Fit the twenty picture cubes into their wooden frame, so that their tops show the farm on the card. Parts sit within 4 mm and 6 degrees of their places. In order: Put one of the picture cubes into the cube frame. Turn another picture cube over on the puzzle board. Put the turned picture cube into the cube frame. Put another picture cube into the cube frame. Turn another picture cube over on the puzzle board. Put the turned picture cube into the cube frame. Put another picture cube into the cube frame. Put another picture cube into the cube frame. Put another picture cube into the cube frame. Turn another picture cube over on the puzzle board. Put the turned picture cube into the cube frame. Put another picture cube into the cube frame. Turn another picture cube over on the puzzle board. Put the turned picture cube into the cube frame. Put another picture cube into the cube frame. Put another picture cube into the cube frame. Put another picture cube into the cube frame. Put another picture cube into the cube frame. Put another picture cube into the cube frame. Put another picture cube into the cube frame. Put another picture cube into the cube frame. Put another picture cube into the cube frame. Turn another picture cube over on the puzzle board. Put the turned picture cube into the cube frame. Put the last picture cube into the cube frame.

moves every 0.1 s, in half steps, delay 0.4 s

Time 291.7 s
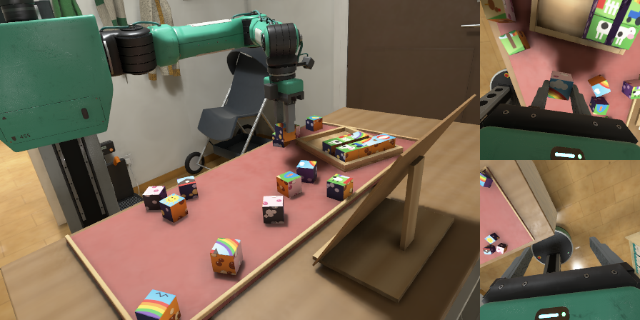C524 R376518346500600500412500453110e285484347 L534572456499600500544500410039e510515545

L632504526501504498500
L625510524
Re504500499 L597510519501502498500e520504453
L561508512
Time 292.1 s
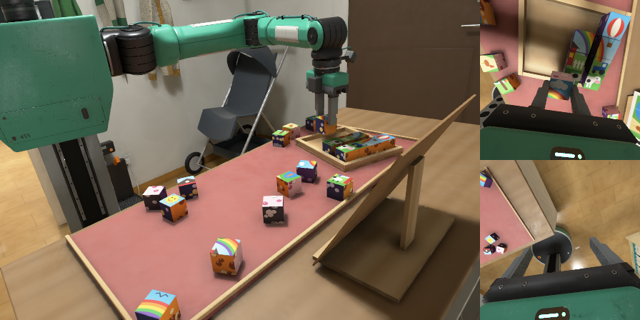C524 R376518345500600500412500453110e285484347 L558572461499600500542500409039e513516540

L529498507499502496500
L507500502
hold
hold
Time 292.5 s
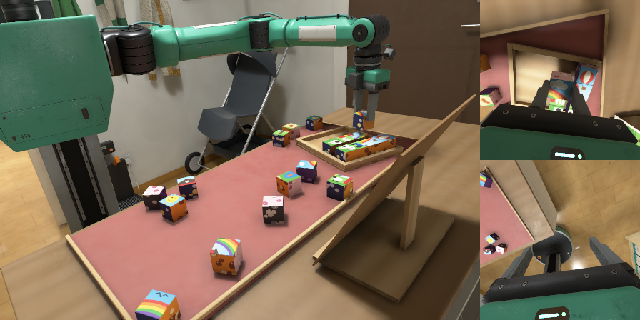C524 R376518345499600500412500453110e285484347 L581574466499600500540501408039e517517532

hold
hold
L496514501
L494532502
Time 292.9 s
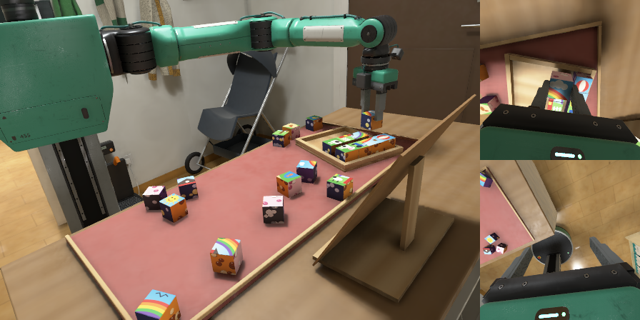C524 R376518346500600500412500453110e285484347 L583575466500600500540500408039e517517531

L489536499
L484528496
L487518497
L492514500
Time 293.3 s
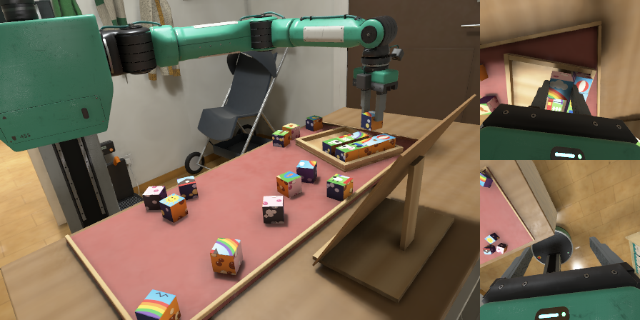C524 R376518345500600500412500453110e285484347 L583578466500600500540500408039e517518531

L496516501
L496520499
L498518499
L497512497
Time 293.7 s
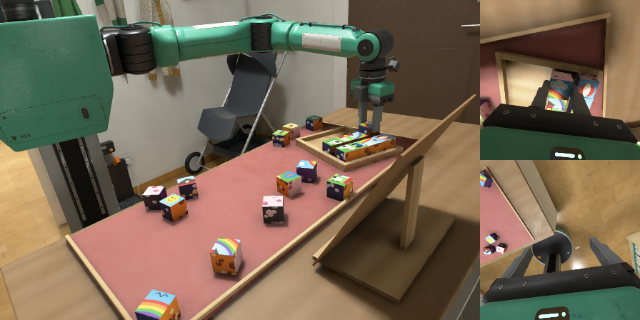C524 R376518345500600500412500453110e285484347 L582583465500600500540500408039e517518532

hold
hold
hold
L498498501
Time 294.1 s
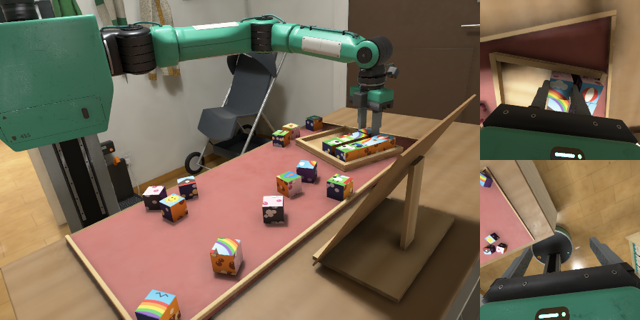C524 R376518345500600500412500453110e285484347 L582587465500600500540500408039e517519531

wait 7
L498496501500500500510
L498498501500500500507
hold
hold
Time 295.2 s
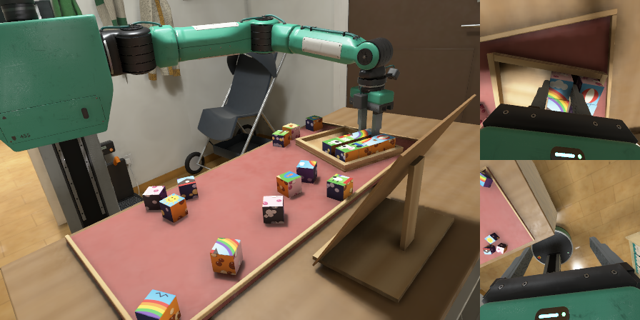C524 R376518345500600500412500453110e285484347 L582587465500600500540500408039e517519531

hold
L496480501
L496456501
L488446508500506500500
L474454518500518500508
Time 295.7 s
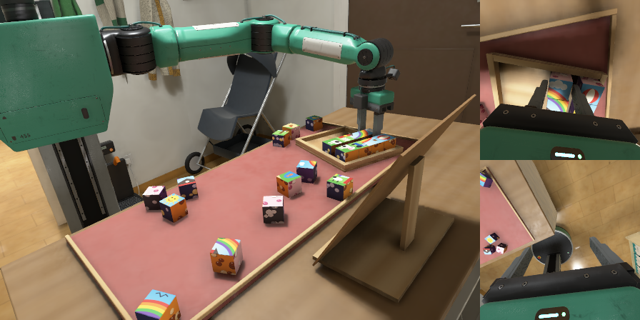C524 R376518345500600500412500453110e285484347 L582587465500600500540500408046e517519531

L449466533500538500500
L421476553501558502500
L403484568501572502500
L397492572499576502500
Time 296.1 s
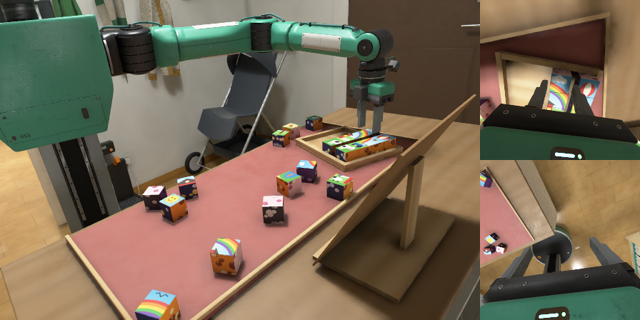C524 R376518345500600500412500453110e285484347 L579579467500600500534500406055e516517534

L399496569499576502500e439486587
L398498567501576502500e437490580
L398504567501578502500e429490580
L397510570501578502500e426486572
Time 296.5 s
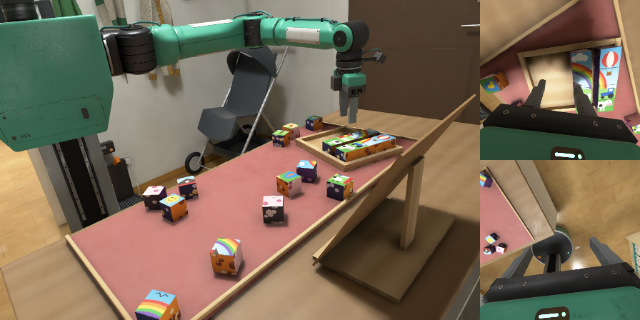C524 R376518346500600500412500453110e285484347 L564576477501600500495500400054e506514553

L413512559501564504500e437488557
L438510540501546502500e453490540
L467510522501526502500
L486504510
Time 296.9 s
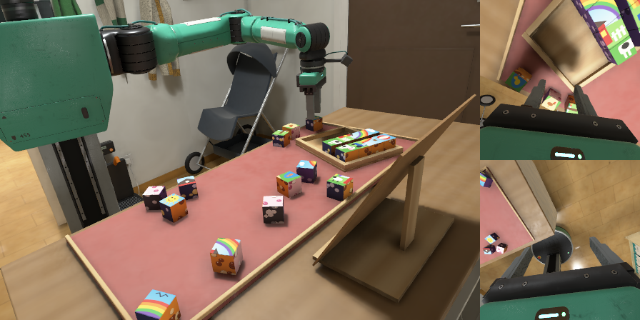C524 R376518345500600500412500453110e285484347 L541577493501600500437501422054e490511570

hold
hold
L496500501
L497516503
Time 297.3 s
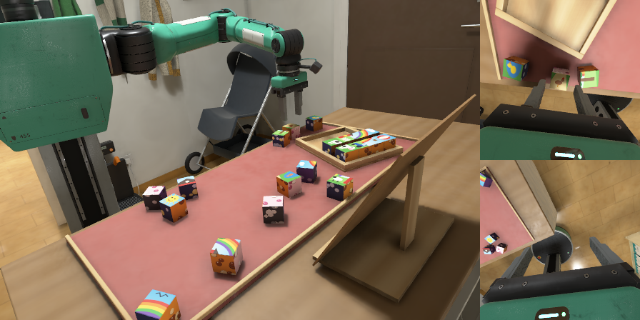C524 R376518345500600500412500453110e286484347 L533579498500600500422501438054e484510575

L499534504
L501542504
L499538502
L496526501
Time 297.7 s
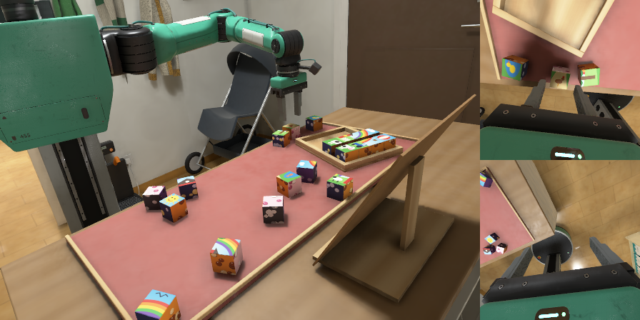C524 R376518345500600500412500453110e285484347 L532580498500600501422500438054e484510575

L496514501500500500481
L498504501
hold
hold
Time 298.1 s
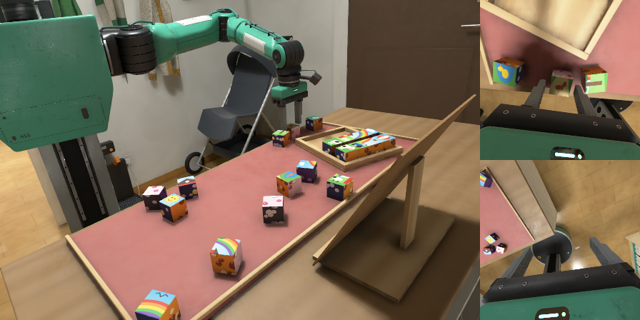C524 R376518345500600500412500453110e285484347 L533588499500600501422500438054e485509574

L498496501
L498480501e495506505
L498460501
L498440501
L499432498500496500500
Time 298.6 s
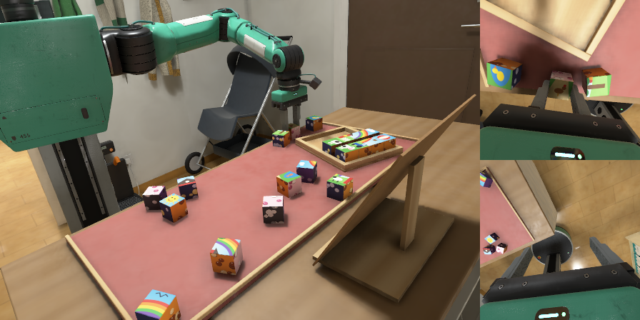C524 R376518345500600500412500453110e285484347 L533589499500600501422500438039e485509574

L505442488500484500500
L512460474500468500500
L526476449499442498500e544512465
L537484430499418498500e565516443
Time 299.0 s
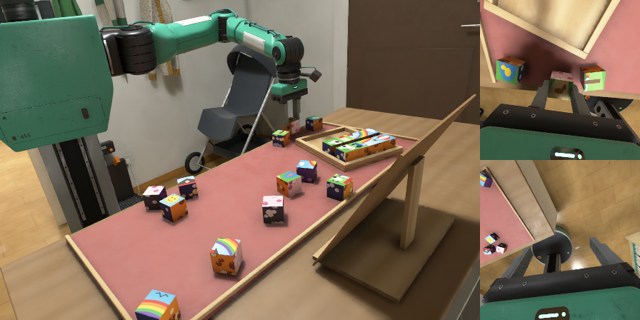C524 R376518346500600500412500453110e285484347 L533578499500600500422500437039e483509575

L542490418499408498500e571516433
L541496416499404498500e568512430
L538502419499404498500e563516427
L537504422499408498500
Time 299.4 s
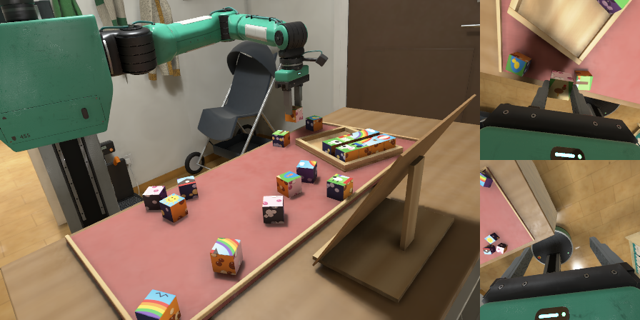C524 R376518346500600500412500453110e286484347 L537573491500600500445500416039e492511569

L529508440499428498500
L518508460499452498500
L507504481499476498500
L501500496499492498500
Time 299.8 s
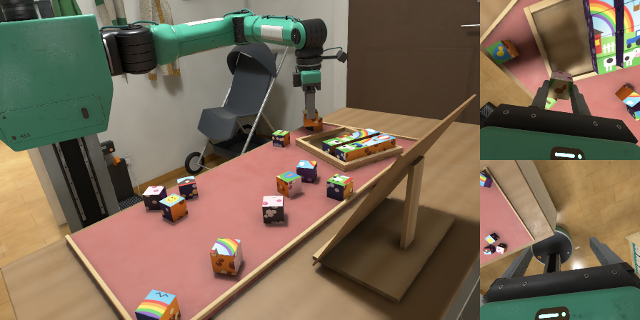C524 R376518345500600500412500453110e285484347 L547573472499600500518501402039e505514554

hold
hold
L497518503
L497538503
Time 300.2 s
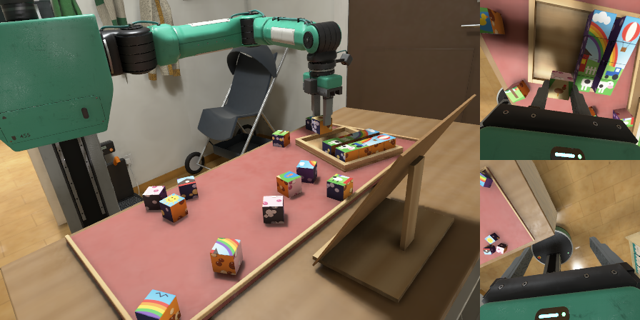C524 R376518345500600500412500453110e285484347 L550575467499600500540501408039e508514549

L497548503
L496544499
L494532493
L492520488
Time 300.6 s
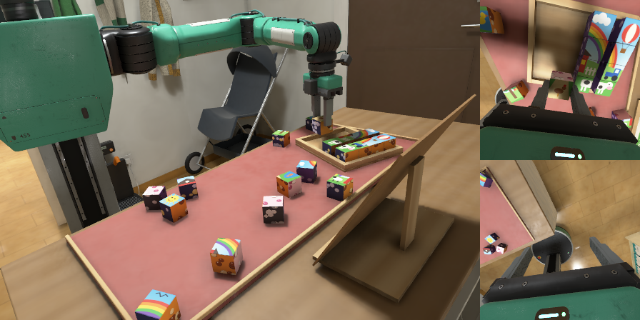C524 R376518345500600500412500453110e285484347 L550579467500600500540500408039e508514549

L497508482
L501502481
L503500487
L500500494500500500510
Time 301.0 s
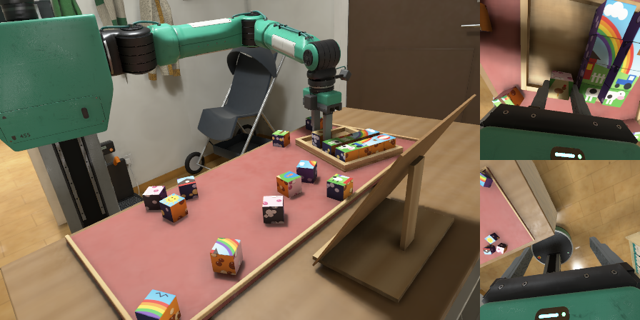C524 R376518345500600500412500453110e285484347 L550586466500600500540500408039e509515547

L498500499500500500507
hold
L498498501
hold
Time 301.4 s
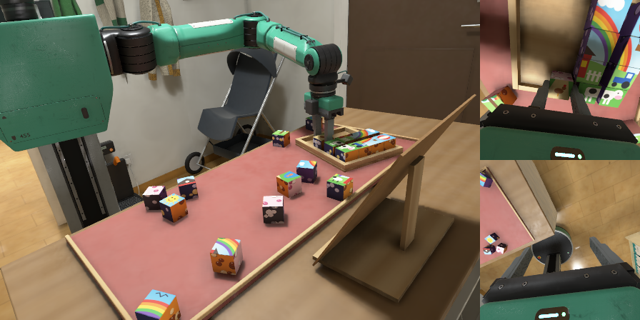C524 R376518345500600500412500453110e285484347 L550587463500600500540501408043e511515545

hold
L497470503
L496444501500502500500
L488444485500514500500
L475462461500534500508
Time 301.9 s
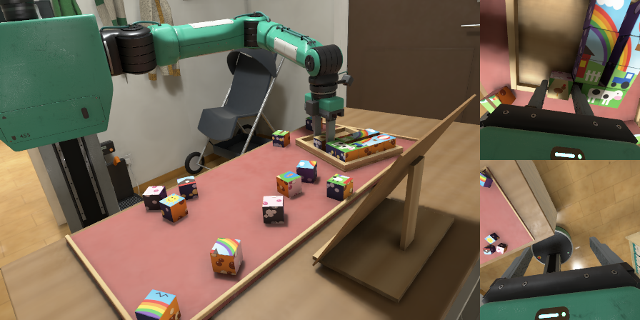C524 R376518345500600500412500453110e285484347 L550588462500600500540501408046e511515544

L455476425500562500500
L440480394500586500500
L429486378500600500500
L427492379500602500500
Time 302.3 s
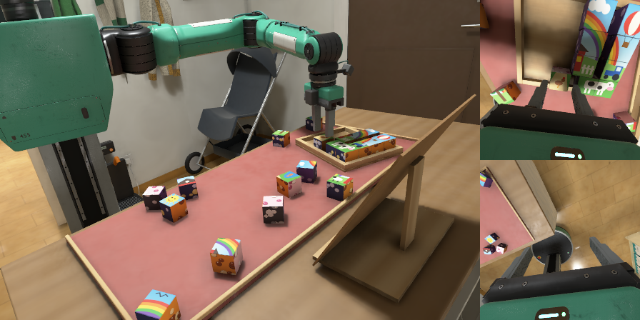C524 R376518346500600500412500453110e285484347 L548578459500600500529500404054e512515543

L427498379500600500500e534514389
L427498379500600500500e528508382
L429496378500602500500
L427498379501602502500
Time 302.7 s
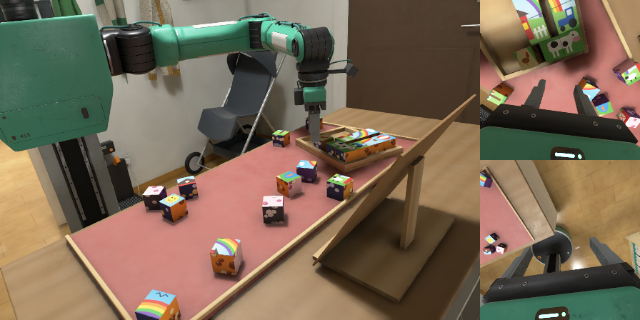C524 R376518345500600500412500453110e285484347 L537576438500600500472500404054e519519526

L430506380501600502500
L431512384500596500500
L445512411498576501500
L464508444498550501500e492502434
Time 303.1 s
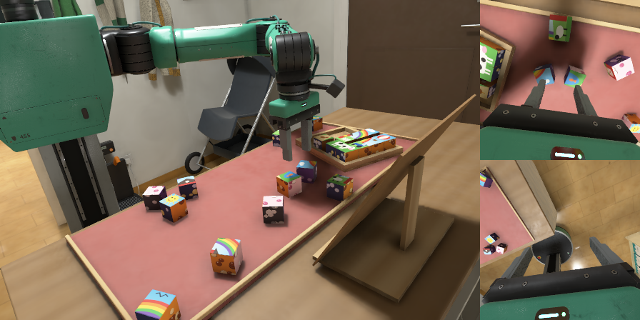C524 R376518345500600500412500453110e285484347 L521576410500600501410500456054e524521502

L485502475498524501500
L494498493
L499500502500500500500
hold
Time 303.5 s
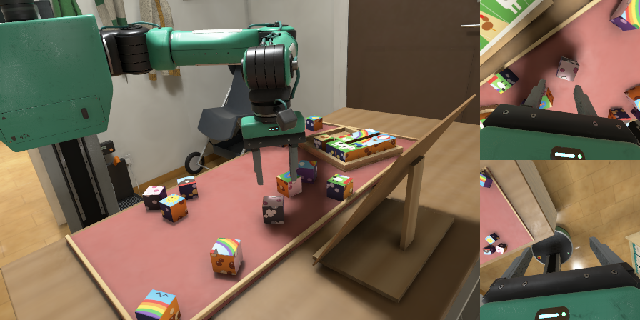C524 R376518345500600500412500453110e285484347 L510578391500600500400500507054e523523482

L500502500
L500516500500498500500
L498534501500496500500
L496544501
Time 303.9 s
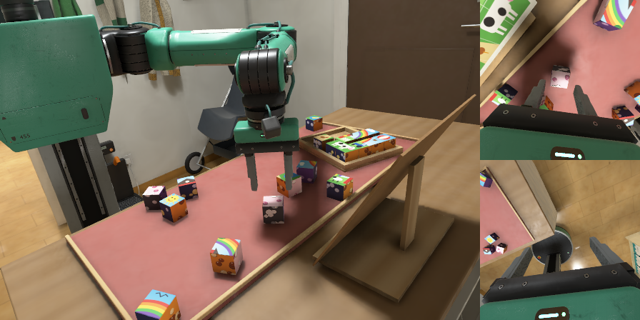C524 R376518345500600500412500453110e285484347 L509579389500600500401500513054e522523480

L498538501
L498526501
L499514502498498499481
hold
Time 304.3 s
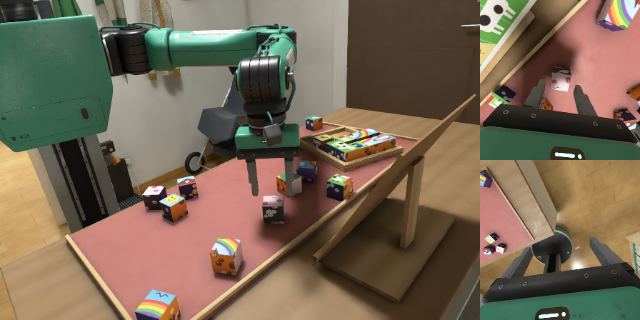C524 R376518345500600500412500453110e285484347 L509584389500600501401500512054e522526480

L499500502500500500500
L498500501
L498496501
L498480501
